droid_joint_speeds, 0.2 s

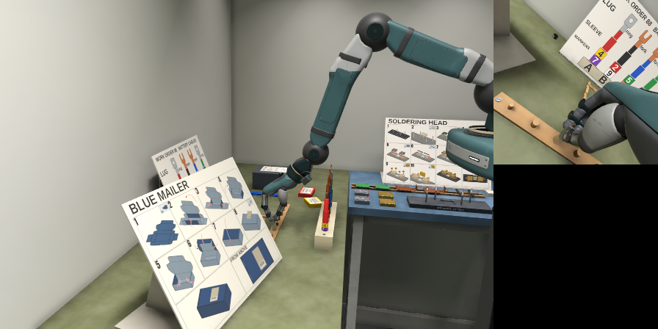R joints 15 58 105 -20 2, 608 -131 872, 1 2 -100, 96 -29 0, 0, tips 15 41 124, 24 54 125, 6 53 125. Torso joints 778. Base. Camera 657 1064 1339, 3 -97 -25, -100 -3 0

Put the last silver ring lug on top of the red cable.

[-0.01, -0.26, 0.15, 0.11, 0.01, 1.00, 0.001, -0.016, 0.006, 0.000, 0.000, 0.000, 0.000, 0.000, 0.000, 0.000, 0.000, 0.000, 0.00]
